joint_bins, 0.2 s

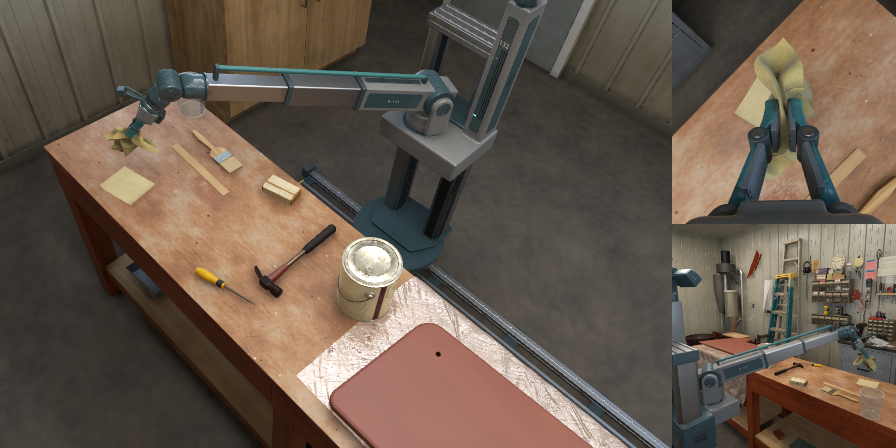R joints 27 102 230 230 -12 -68 -160, 951 -497 1097, 43 -42 -80, -71 -71 0, 7. Torso joints 591. Base. Camera 1581 803 2383, -50 -37 -78, -68 72 9

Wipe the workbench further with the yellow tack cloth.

135 124 137 137 126 135 129 15 128 128 128 128
